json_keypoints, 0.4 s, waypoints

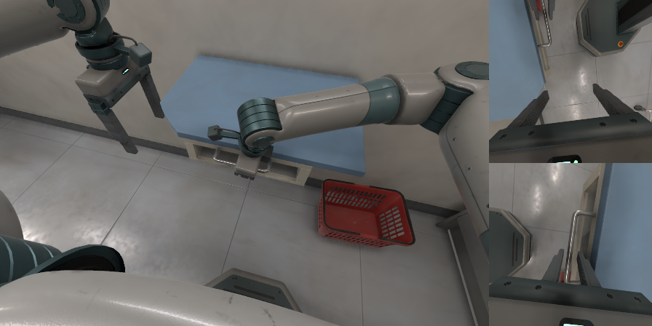R 465 100 747, 26 14 -95, 97 -3 26, 34. L 414 340 893, -1 0 -100, -100 2 1, 112. Base. Camera 126 20 1250, 57 15 -81, 25 -97 0
{"right": {"points": [433.2, 82.6, 861.5, 438.6, 100.5, 740.0, 490.5, 98.7, 753.9]}, "left": {"points": [414.5, 339.5, 1013.4, 347.8, 341.3, 893.7, 479.9, 338.1, 893.0]}, "base": [0.0, 0.0, 0.000]}

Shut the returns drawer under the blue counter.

{"right": {"points": [430.0, 81.2, 873.6, 434.7, 99.8, 752.2, 486.7, 97.4, 765.7]}, "left": {"points": [413.5, 340.7, 1013.9, 347.6, 342.5, 893.8, 479.7, 339.5, 894.0]}, "base": [-0.8, 0.4, 0.001]}
